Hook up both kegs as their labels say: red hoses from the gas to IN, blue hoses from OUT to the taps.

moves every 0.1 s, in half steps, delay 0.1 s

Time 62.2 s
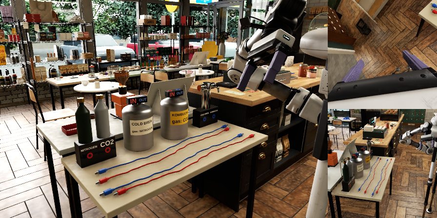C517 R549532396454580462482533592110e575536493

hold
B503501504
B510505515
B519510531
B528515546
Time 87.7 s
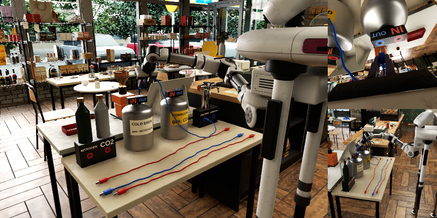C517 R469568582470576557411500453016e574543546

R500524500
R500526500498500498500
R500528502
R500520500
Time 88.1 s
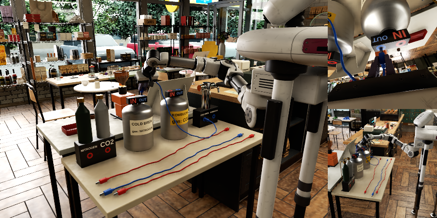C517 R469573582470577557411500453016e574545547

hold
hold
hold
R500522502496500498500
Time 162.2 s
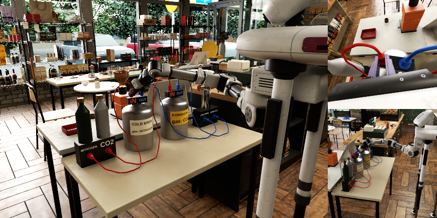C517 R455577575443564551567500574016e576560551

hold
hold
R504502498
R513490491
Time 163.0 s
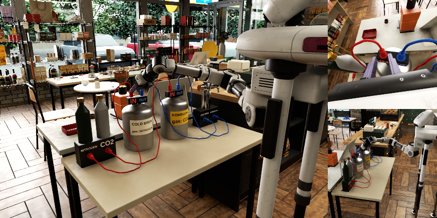C517 R463569567444565552568500573031e581555550

R578454411491508489540
R580460407489510487540
R568470418489508489540
R548478443491506491540
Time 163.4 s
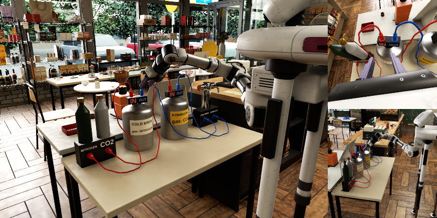C517 R478560549452572550572500569060e587546548

R528488468494504494540
R511496487498502496535
R502500496
hold
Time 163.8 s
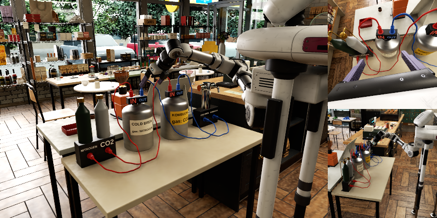C517 R482558544454574549573500568109e588544548

hold
hold
hold
hold
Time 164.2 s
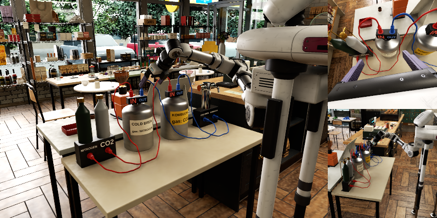C517 R482558544455574549573500568109e588544548

hold
hold
hold
hold
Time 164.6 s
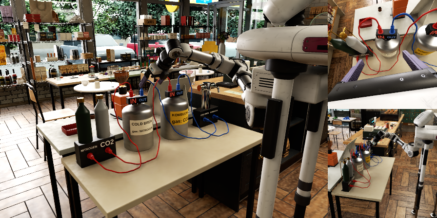C517 R482558544455574549573500568109e588544548

done
